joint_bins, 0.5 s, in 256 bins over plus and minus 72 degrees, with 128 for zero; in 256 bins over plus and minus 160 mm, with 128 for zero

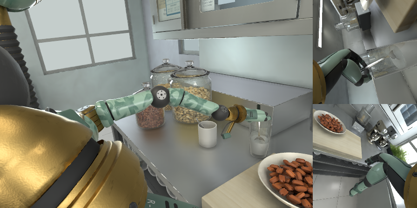R joints 147 69 84 111 101 98 -138, 347 -256 312, 0 0 -100, 100 0 0, 81, tips 13 -10 103, 18 89 104, 3 90 105. L joints 104 25 22 46 23 21 -110, 649 380 147, 47 75 -47, -88 42 -21, 2, tips 14 -27 90, 15 -46 92, 5 -36 59. Torso joints 757. Camera 341 -340 504, -10 93 -34, 99 7 -11

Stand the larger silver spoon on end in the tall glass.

128 128 128 128 128 128 128 255 128 128 128 128 128 128 128 128 128 128 128 128 128 128 128 128 28 127 133 129 127 123 128 128 128 128 128
